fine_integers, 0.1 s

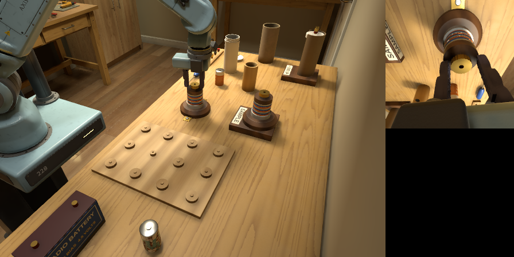R 500 334 97, 0 1 -100, -98 -18 -1, 37. Camera 784 -280 473, -35 69 -63, 90 44 -2
50036,33417,9729,-24074,19978,106,3685

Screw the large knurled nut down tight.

49867,34091,9829,-28088,13662,72,3684
